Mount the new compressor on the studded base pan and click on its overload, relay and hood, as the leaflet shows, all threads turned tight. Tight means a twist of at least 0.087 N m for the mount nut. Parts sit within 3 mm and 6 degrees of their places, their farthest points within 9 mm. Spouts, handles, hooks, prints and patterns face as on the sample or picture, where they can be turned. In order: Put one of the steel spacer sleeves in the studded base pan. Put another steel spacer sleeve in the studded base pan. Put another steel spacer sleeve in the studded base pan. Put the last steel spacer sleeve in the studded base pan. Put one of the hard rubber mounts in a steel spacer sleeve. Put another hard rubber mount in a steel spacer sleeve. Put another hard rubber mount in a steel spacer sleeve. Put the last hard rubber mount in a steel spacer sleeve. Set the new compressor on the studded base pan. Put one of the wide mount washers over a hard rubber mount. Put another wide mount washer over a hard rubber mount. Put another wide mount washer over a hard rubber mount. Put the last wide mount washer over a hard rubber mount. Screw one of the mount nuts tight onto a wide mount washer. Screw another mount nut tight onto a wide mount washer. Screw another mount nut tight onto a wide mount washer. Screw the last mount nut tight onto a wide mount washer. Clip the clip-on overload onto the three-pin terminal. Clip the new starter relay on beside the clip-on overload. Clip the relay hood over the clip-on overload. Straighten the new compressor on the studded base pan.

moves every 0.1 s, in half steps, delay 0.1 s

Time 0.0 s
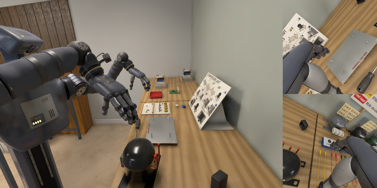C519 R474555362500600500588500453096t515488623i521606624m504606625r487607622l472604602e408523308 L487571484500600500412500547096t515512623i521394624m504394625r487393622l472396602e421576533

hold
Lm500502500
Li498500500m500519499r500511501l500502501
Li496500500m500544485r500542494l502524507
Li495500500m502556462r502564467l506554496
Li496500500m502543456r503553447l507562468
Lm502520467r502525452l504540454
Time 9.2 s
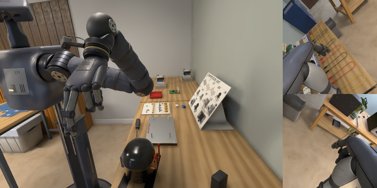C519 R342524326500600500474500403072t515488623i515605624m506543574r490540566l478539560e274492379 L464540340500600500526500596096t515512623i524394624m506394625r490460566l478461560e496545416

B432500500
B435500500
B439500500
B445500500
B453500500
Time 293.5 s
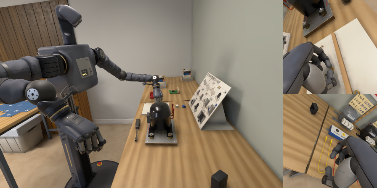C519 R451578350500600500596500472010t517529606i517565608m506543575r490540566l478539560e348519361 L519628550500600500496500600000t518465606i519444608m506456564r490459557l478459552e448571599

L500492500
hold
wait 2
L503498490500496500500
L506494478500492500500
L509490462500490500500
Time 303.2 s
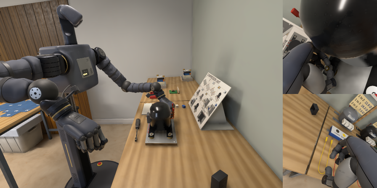C519 R451578350500600500596500472010t517529606i517565608m506543575r490540566l478539560e348519361 L531626483499600500431500572004t517467607i518440608m506456574r490460566l478461559e460586557

L515498520i500501499
L512502530i499500500
Li500499500
Lt498496498
hold
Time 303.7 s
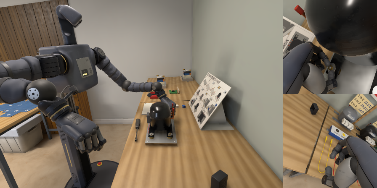C519 R451578350500600500596500472010t517529606i517565608m506543575r490540566l478539560e348519361 L533626486500600500431500572004t518467607i518440608m506456574r490460566l478461559e460586559

R499500497 Lt499496498
hold
L505500513t501495497
L507500528
L489500510t501496498i500501500
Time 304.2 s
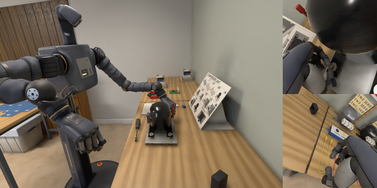C519 R451578350500600500596500472010t517529606i517565608m506543575r490540566l478539560e348519361 L534626488500600500431500572000t517464605i519440608m506456574r490460566l478461559e460585561

L466498477t501500500
L475500459t500502502
L498504457t500503502
L532498489i500503499
L546498524i500501500
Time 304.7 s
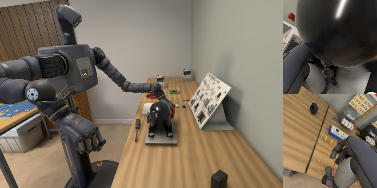C519 R450578350500600500596500472010t517529606i517565608m506543575r490540566l478539560e348519361 L533626482500600500431500572002t519465606i518441608m506456574r490460566l478461559e461586556

L527500546
L501506554
R506498505 L478508532t490503501
L469506501t488505502
R504498506 L478504467t496502500
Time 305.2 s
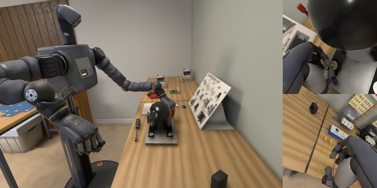C519 R451578350500600500596501472010t517529606i517565608m506543575r490540566l478539560e348519361 L532626487501600499430501572004t517465607i517436610m506456574r490460566l478461559e459586560

L499506460t500500499i501505498
R494502495 L529500485t502500500i501504498
L544496519t501497499i500501499
R502498501 L531498546
R506498505 L505500555t494496498i499499500
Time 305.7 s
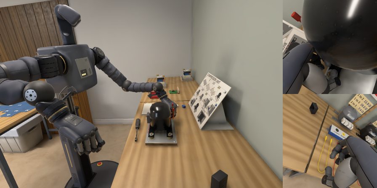C519 R450578349500600500596500472010t517529606i517565608m506543575r490540566l478539560e348519361 L534626484499600499431500573002t529466608i519442607m506456574r490460566l478461559e462585557

L482502533t489498498
L471500495t489497497
L477502460t496500499i500501500
L495504446t499501501
R493502492 L523502480i501505499
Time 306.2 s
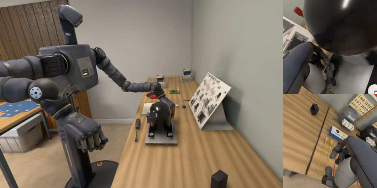C519 R451578350499600500596501472010t517529606i517565608m506543575r490540566l478539560e349519360 L532627483499600500430500572002t517464605i518440608m506456574r490460566l478461559e460586557

L542498520i500501500
L526500548
R505498507 L502504556
L480506533t493504501
R506498505 L468506502t490507502
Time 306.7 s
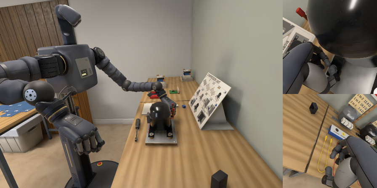C519 R450578349500600500596500472010t517529606i517565608m506543575r490540566l478539560e348519361 L533626487500600500431500572001t521463606i518439609m506456574r490460566l478461559e460586560

L477504469t494503500
R498500499 L500506462t498500500i501505498
L530500488t500499500i501504499
R496500498 L545498522i500501499
L532498544t498495498
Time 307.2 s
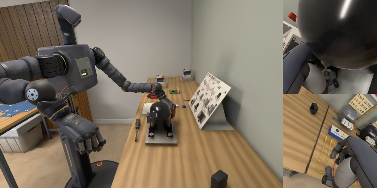C519 R450578350500600500596500472010t517529606i517565608m506543575r490540566l478539560e348519361 L534626483499600500431499572007t525471609i518441608m506456574r490460566l478461559e462585556

L507498550t494493497i500499500
L476502517t494493497
L456502477t498499499
L472498456t499501500
L497502454
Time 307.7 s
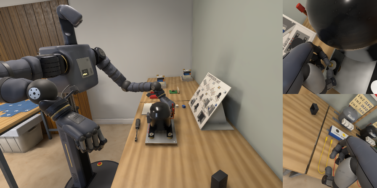C519 R451578350500600500596500472010t517529606i517565608m506543575r490540566l478539560e348519361 L531626485500600500431500572002t517464606i518438609m506456574r490460566l478461559e459587559

L531500490i500503499
L545500526
L527502546
L504506553
R507500503 L481508531t490501501
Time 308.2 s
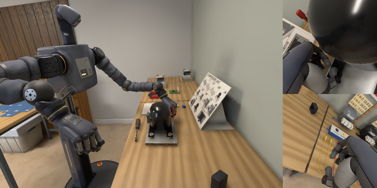C519 R450578349500600500596500472010t517529606i517565608m506543575r490540566l478539560e348519361 L534626486500600500431500573001t525464606i518441608m506456574r490460566l478461559e461585559

L469504496t490501501
L476502462t498500500
R495502497 L496504454
R492502494 L511500481i501504499
L515498516t501499500
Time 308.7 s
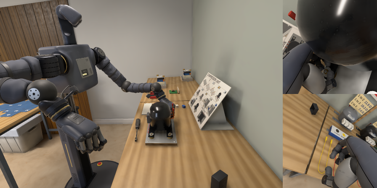C519 R450578350500600500596500472010t517529606i517565608m506543575r490540566l478539560e348519361 L532626482500600500431500572003t518467607i518441608m506456574r490460566l478461559e461586556

L512500530t500498499
L510500520i500499500
Lt498496498
hold
Lt499496498
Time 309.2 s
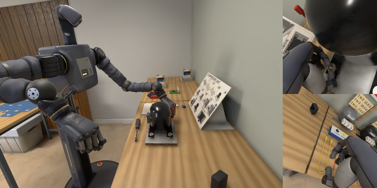C519 R451578350500600500596500472010t517529606i517565608m506543575r490540566l478539560e348519361 L533626486500600500431500572004t517467607i519440608m506456574r490460566l478461559e460586559

L501500507
L506500525t501495497
L499500521i500501500
L473500492t501499499
L468498465t500501501
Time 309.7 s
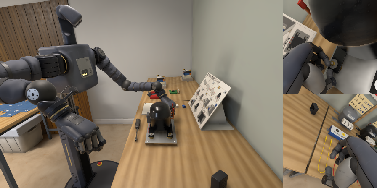C519 R451578350500600500596501472010t517529606i517565608m506543575r490540566l478539560e348519361 L533626488501600500430501572001t517463605i518438609m506456574r490460566l478461559e459586561

L489502453t500502502i500503499
L519502474i501505498
R500500500 L543498512
L535500539
L513504553i499500500
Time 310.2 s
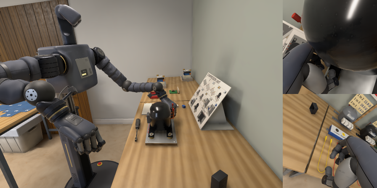C519 R450578349500600500596500472010t517529606i517565608m506543575r490540566l478539560e348519361 L535625484499600499431500573001t526465606i519441607m506456574r490460566l478461559e462585557

L487508540t493501500
R506498505 L472506511t490504501
R505498507 L470504475t494502500i500501500
R500500500 L489502457t498500500
R492502494 L515502469i501505498
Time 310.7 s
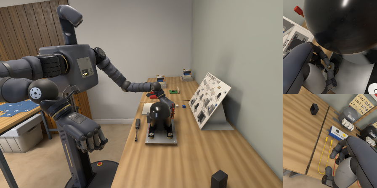C519 R452578351499600500596501472010t517529606i517565608m506543575r490540566l478539560e349519360 L531626484500600500430500572004t516467607i518439608m506456574r490460566l478461559e460586558

L539498506i500503499
L540500537t499496498i500501499
R506498505 L518500555i500500501
L492502545t490497498i500499500
R505496507 L473500514t491499498
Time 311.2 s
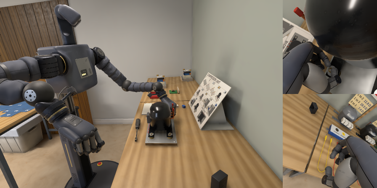C519 R450578350500600500596500472010t517529606i517565608m506543575r490540566l478539560e348519361 L534626489500600500431500572001t520464606i518441608m506456574r490460566l478461559e460585561

L466502468t497500500
R497502496 L488502450t499501501
L513502464i501506499
R495502496 L540498508i500503500
L536500537i500501500
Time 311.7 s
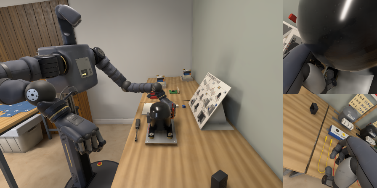C519 R450578349500600500596500472010t517529606i517565608m506543575r490540566l478539560e348519361 L534626482499600500431500572002t521466607i518441608m506456574r490460566l478461559e462585556

L513504548
R506498505 L489506537t494502501i500499500
R506498505 L475506515t489505501
L479504492t488506501
L492504474t496501500
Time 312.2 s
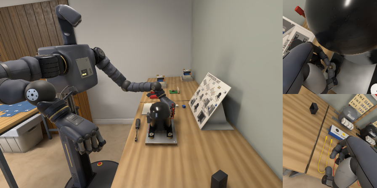C519 R451578350500600500596500472010t517529606i517565608m506543575r490540566l478539560e348519361 L532626486500600500431500572004t516465606i518438609m506456574r490460566l478461559e459586559

R496500498 L513502482t501500500i501503499
L532500507
L529500527i500501500
R502500501 L511502532t499496499
L484502515
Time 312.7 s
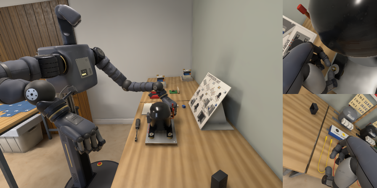C519 R451578350500600500596500472010t517529606i517565608m506543575r490540566l478539560e348519361 L536626487500600500431500572003t518466606i519441608m506456574r490460566l478461559e461585559

R500500500 L467500491t500499500
L467498471
L483502465
L510502483i501507497
L534498512i500502498
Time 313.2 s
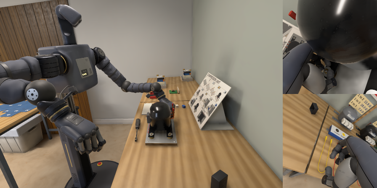C519 R450578350500600500596500472010t517529606i517565608m506543575r490540566l478539560e348519361 L532626483500600500431500572002t518465606i518441608m506456574r490460566l478461559e461586557

L530500530i500500499
L512502539i500499500
L492502525
L470502492t498499500
L472500471
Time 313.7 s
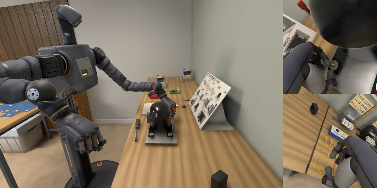C519 R451578350499600500596501472010t517529606i517565608m506543575r490540566l478539560e348519361 L533626488500600500430500572003t518465606i518440608m506456574r490460566l478461559e460586560

L489500464
L504502478i500503499
L514500507
L510502520
L507500519
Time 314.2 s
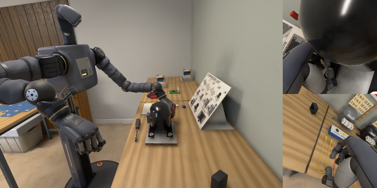C519 R451578350500600500596500472010t517529606i517565608m506543575r490540566l478539560e348519361 L533626485500600500431500572003t518466607i518441608m506456574r490460566l478461559e461586558

hold
hold
hold
hold
L504500520
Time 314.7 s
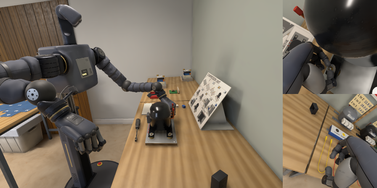C519 R451578350500600500596500472010t517529606i517565608m506543575r490540566l478539560e348519361 L533626485500600500431500572002t517465607i518441608m506456574r490460566l478461559e461586559

L503500530
L484500506
L467500471
L481500456i500501500
L501504452
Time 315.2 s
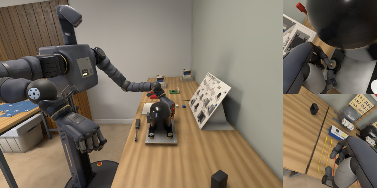C519 R451578351499600500596501472010t517529606i517565608m506543575r490540566l478539560e348519361 L531626485500600499430500572003t517465607i518438608m506456574r490460566l478461559e459587559

L531500490i501504499
L541500526i500501500
L523500544t499499499
L497506543
R506498505 L481506522t490503500
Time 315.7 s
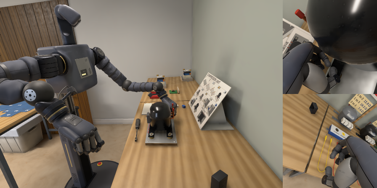C519 R450578349500600500596500472010t517529606i517565608m506543575r490540566l478539560e348519361 L534626485500600499431500573000t526461605i518441608m506456574r490460566l478461559e461585559

R506498505 L476504500t489505502
R503498504 L486502478t496502501
L505502476t500500501
R495500497 L525500494i501503499
L533500520i500501500
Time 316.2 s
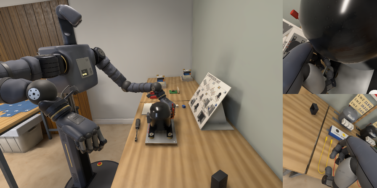C519 R451578350500600500596500472010t517529606i517565608m506543575r490540566l478539560e348519361 L533626484499600500431500572005t518468607i518441608m506456574r490460566l478461559e461586557

R500500500 L519502534t500497499
L500502529t498496498i500499500
R504500502 L473502500
L465500476
L481500466
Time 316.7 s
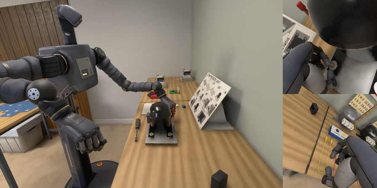C519 R451578350499600500596501472010t517529606i517565608m506543575r490540566l478539560e348519361 L533626487501600500430500572003t518465606i518438609m506456574r490460566l478461559e459586560

L499502464
L523500493i500503499
L534498523i500501500
L519500538t498499500
L502500537
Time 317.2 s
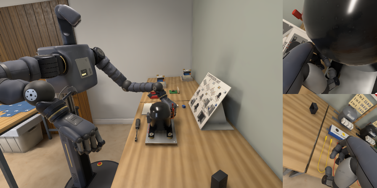C519 R450578350500600500596500472010t517529606i517565608m506543575r490540566l478539560e348519361 L534626485499600500431500573002t525466607i518441608m506456574r490460566l478461559e461585558

R505498504 L486500515
L472500484t496500500
L481502466t499500500
L496502463
R495502496 L522500495t501500500i500502499
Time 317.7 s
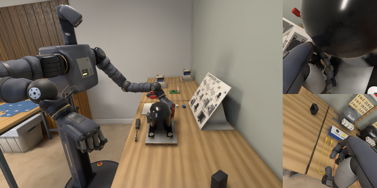C519 R451578350500600500596500472010t517529606i517565608m506543575r490540566l478539560e348519361 L532626483500600500431500572002t517465606i518441608m506456574r490460566l478461559e460586557

L534500523i500501500
L521502539
L504502537t494498499
L486502515t491500499i500499500
R505500504 L470500484
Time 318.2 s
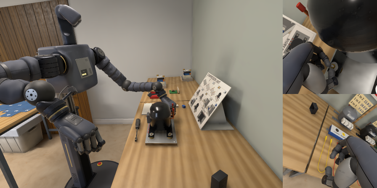C519 R451578350500600500596500472010t517529606i517565608m506543575r490540566l478539560e348519361 L534626488500600500431500572002t518465606i518441608m506456574r490460566l478461559e460586560

R500500500 L481500466t499500500
L495502460i500502499
R493502492 L510502474t501500500
R495502493 L531498515t501500500
L521502530
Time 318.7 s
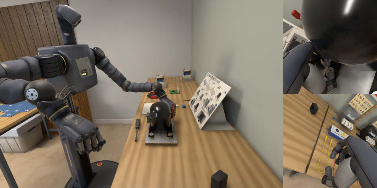C519 R450578349500600500596500472010t517529606i517565608m506543575r490540566l478539560e348519361 L534626484499600500431500572006t520469608i518440608m506456574r490460566l478461559e462585557

R508500506 L502502532t498496498
L476504504
R498500499 L465498476
L479500465i500500501
L493502459t500500501
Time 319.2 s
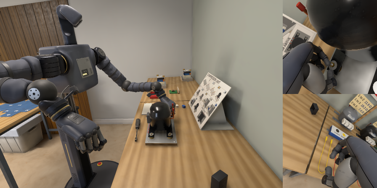C519 R451578351499600500596501472010t517529606i517565608m506543575r490540566l478539560e348519361 L532626486500600499430500571003t518465606i518438609m506456574r490460566l478461559e460586559

L505502485i501503499
L511498514
L508500521i500501500
Lt498501500
hold
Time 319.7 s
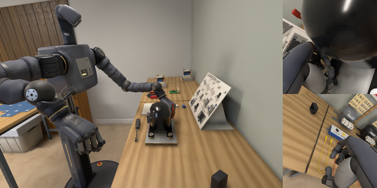C519 R450578350500600500596500472010t517529606i517565608m506543575r490540566l478539560e348519361 L533626485500600500431500572001t518465607i518441608m506456574r490460566l478461559e461586558

R503500499 L502500501
R499500497 Li500499500
L500500500
L501500507
L506500520
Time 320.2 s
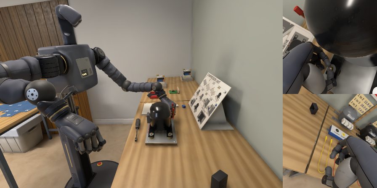C519 R451578350500600500596500472010t517529606i517565608m506543575r490540566l478539560e348519361 L534626486500600500431500572002t517466606i518441608m506456574r490460566l478461559e461586559

L498500514
L477500489
L476500471
L489502459i500502499
R497502496 L504502469i500504499
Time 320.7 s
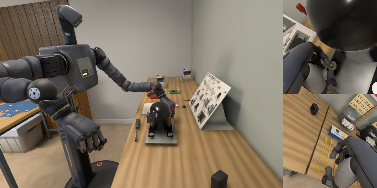C519 R451578351499600500596500472010t517529606i517565608m506543575r490540566l478539560e348519361 L532626485499600499430500572003t517466606i518440608m506456574r490460566l478461559e460586558

R495504493 L529500505i500503499
R500500500 L528500529i500501500
L512502539t497496499
R508498506 L493502528i500499500
L470502492
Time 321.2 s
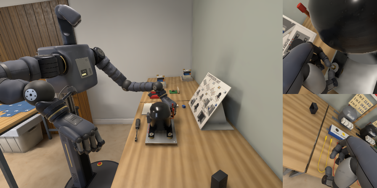C519 R451578350500600500596500472010t517529606i517565608m506543575r490540566l478539560e348519361 L534626488500600500431500572002t517465607i518441608m506456574r490460566l478461559e460585560

L473500469
L489500459t500501500
L507502472i501504499
L534498512
L528502533i500501500
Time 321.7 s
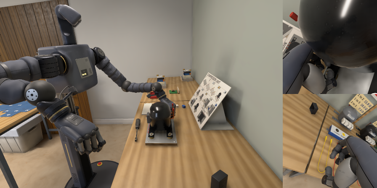C519 R450578350500600500596500472010t517529606i517565608m506543575r490540566l478539560e348519361 L533626483499600500431500572004t521467607i519441608m506456574r490460566l478461559e461585557

L511502541t497498499
L493504528
L471502491t498498499
L473500469t500499500i500499500
L487502458
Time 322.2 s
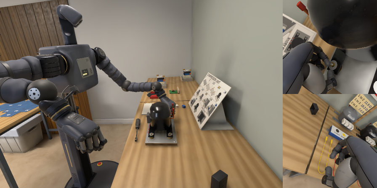C519 R451578351499600500596501472010t517529606i517565608m506543575r490540566l478539560e348519361 L533626487501600500430500571003t518465606i518438609m506456574r490460566l478461559e459586560

L505502471i501503499
R497500496 L532498511
R501498503 L528500533i500501500
L511502541t496499500
L493504528t494499500
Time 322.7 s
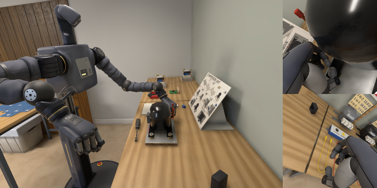C519 R450578350500600500596500472010t517529606i517565608m506543575r490540566l478539560e348519361 L535626487500600500431500572002t521466607i519441608m506456574r490460566l478461559e461585559

R505500503 L473502492t496499499
L473500469t499500500
R495502496 L487502458
L505502471
L532498511
